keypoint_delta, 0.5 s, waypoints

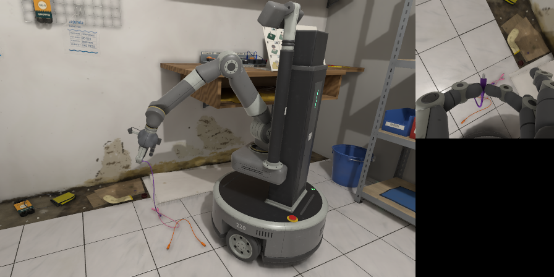R -322 558 1212, -34 93 11, 7 -9 99, 4, tips 0 -17 158, 30 94 177, 0 10 161, -30 93 176. Base. Camera 985, 1 34 94, 100 -3 0

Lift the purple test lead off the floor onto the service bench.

R500484500500499504499500495t500508495i500500500m500488493r500500500 B500500500
